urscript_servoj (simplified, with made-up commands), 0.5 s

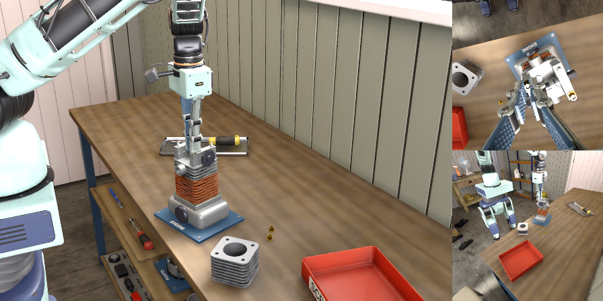R joints 29 54 74 117 -61 62 -112, 414 188 227, 0 1 -100, -13 99 1, 9. Torso joints 453. Base. Camera 97 -823 680, 33 85 -41, 93 -38 -3
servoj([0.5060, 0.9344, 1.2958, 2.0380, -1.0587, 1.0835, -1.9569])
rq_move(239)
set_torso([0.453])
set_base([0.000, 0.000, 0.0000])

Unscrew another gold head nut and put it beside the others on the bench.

servoj([0.5187, 0.9736, 1.3312, 2.0354, -1.0924, 1.1238, -2.2140])
rq_move(211)
